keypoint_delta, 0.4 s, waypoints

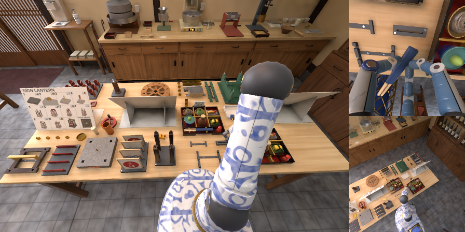R 329 701 387, -1 100 3, 92 2 -39, 12, tips 0 -20 146, 7 9 143, -6 9 143. Base. Camera 825, 0 77 63, 100 0 0

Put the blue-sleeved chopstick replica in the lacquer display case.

R614500467518500503484500497t500515493i492490493m508490493 B500500500
